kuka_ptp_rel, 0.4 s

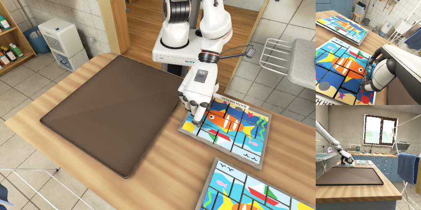R joints -22 8 123 -57 27 81, 600 180 20, 6 17 -98, 94 -34 0, 28, tips 23 33 158, 24 101 157, 9 64 89, -15 61 79, -31 60 72. Torso joints 414. Base. Camera 981 93 526, -61 -13 -78, -20 98 0

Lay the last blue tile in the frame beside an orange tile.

PTP_REL {A1 -0.04, A2 -0.94, A3 -0.28, A4 1.92, A5 0.94, A6 -2.57}
GRIP(31.4)
SET_thumb({thumb_x -0.3, thumb_y -1.5, thumb_z 0.4})
